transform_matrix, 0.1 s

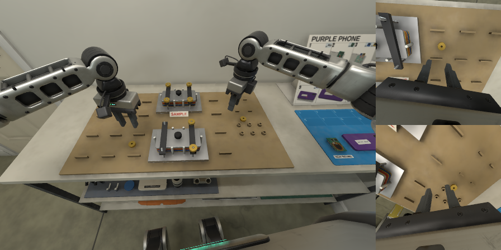R 488 -254 113, 0 0 -100, 67 -74 0, 33. L 463 133 107, 0 0 -100, 31 95 0, 34. Base. Head -10 50. Camera 116 -13 475, 63 -11 -76, -17 -99 0
right matrix: 0.740 0.673 0.004 0.488 0.673 -0.740 0.003 -0.254 0.005 0.000 -1.000 0.113; gripper: 0.033
left matrix: -0.950 0.312 -0.004 0.463 0.312 0.950 -0.002 0.133 0.003 -0.003 -1.000 0.107; gripper: 0.034
base: 0.000 0.000 0.000
head: -0.169 0.871

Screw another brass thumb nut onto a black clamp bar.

right matrix: 0.445 0.896 0.003 0.493 0.896 -0.445 0.000 -0.279 0.001 0.002 -1.000 0.109
left matrix: -0.950 0.313 -0.004 0.463 0.313 0.950 -0.002 0.134 0.003 -0.003 -1.000 0.107
